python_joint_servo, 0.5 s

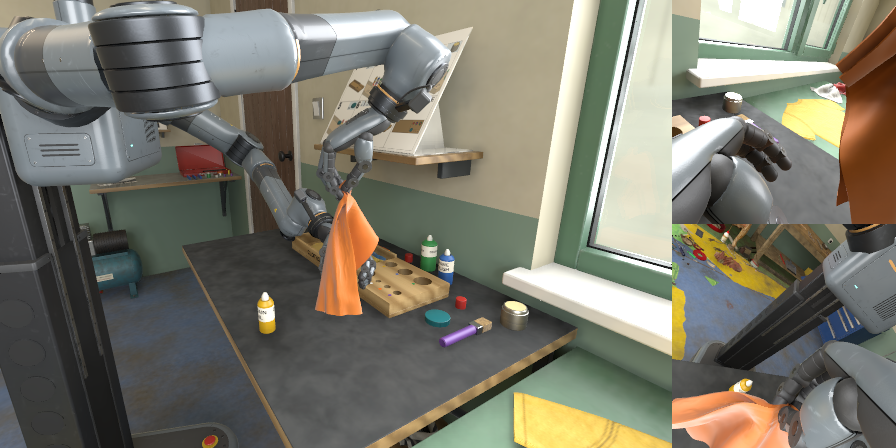R joints 62 65 -47 93 124 -111 -116, 506 -231 296, 5 17 -98, -96 29 0, 0, tips 15 53 117, 25 61 124, 6 65 124, -14 59 121. L joints 51 32 -87 86 -9 -7 136, 513 -159 104, -23 -76 -61, -96 29 0, 57, tips 17 -10 124, 27 -83 124, 6 -83 125, -16 -84 121. Torso joints 729. Camera 375 -814 417, 18 94 -29, 98 -19 -1
right.servo_j([1.087, 1.129, -0.823, 1.620, 2.164, -1.945, -2.031])
right.gripper.move(0.000)
right.move_thumb(0.015, 0.053, 0.117)
right.move_index(0.025, 0.061, 0.124)
right.move_middle(0.006, 0.065, 0.124)
right.move_ring(-0.014, 0.059, 0.121)
left.servo_j([0.890, 0.566, -1.521, 1.499, -0.155, -0.129, 2.372])
left.gripper.move(0.057)
left.move_thumb(0.017, -0.010, 0.124)
left.move_index(0.027, -0.083, 0.124)
left.move_middle(0.006, -0.083, 0.125)
left.move_ring(-0.016, -0.084, 0.121)
torso.move(0.729)

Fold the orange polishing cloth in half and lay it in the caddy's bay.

right.move_thumb(0.022, 0.073, 0.104)
right.move_index(0.023, 0.040, 0.115)
right.move_middle(0.006, 0.055, 0.120)
left.servo_j([0.880, 0.432, -1.526, 1.431, -0.147, -0.154, 2.335])
left.move_middle(0.006, -0.084, 0.124)
